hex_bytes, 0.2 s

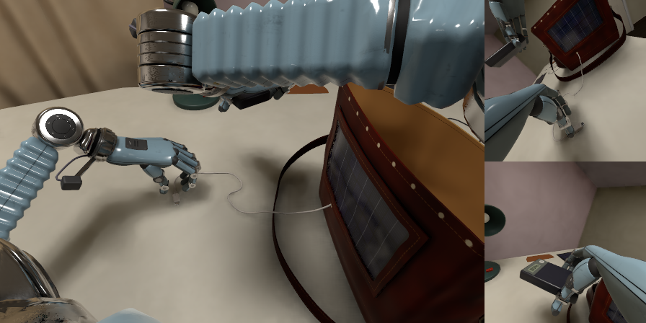R 5 249 447, -20 91 38, 76 -10 65, 75, tips 16 40 128, 24 132 128, 6 130 128, -11 127 123, -27 128 106. L -155 453 394, 0 100 0, -95 0 -31, 30, tips 16 -66 127, 24 -112 127, 6 -112 127, -11 -114 122, -27 -116 106. Camera 495, 0 69 72, 100 0 0

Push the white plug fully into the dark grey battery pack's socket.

80080080080080080073080080080080080080080080080080080080080080080082380F8127FA7E8803B94800800800800800800800800800800800800800800800
